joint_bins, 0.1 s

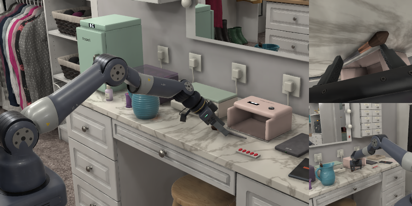R joints 4 75 36 -39 38 58, 830 -143 22, 55 -43 -72, 61 79 -1, 80. Torso joints 426. Camera -487 -1317 771, 60 72 -34, 76 -65 -4

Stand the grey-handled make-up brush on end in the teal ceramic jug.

128 127 132 125 126 131 175 128
